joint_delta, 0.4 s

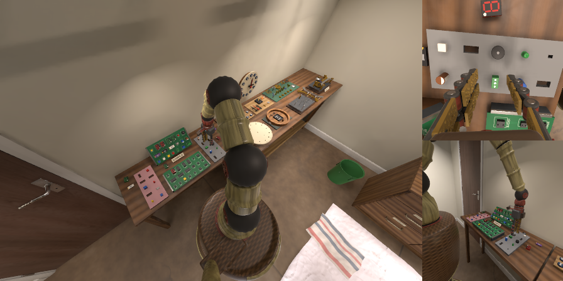R joints 26 21 40 85 1 33 56, 536 -245 82, 0 1 -100, -99 -11 0, 48. Torso joints 276. Base. Camera 35 141 959, 45 -38 -81, -64 -77 0

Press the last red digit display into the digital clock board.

R575575467417489538415500 B500500500
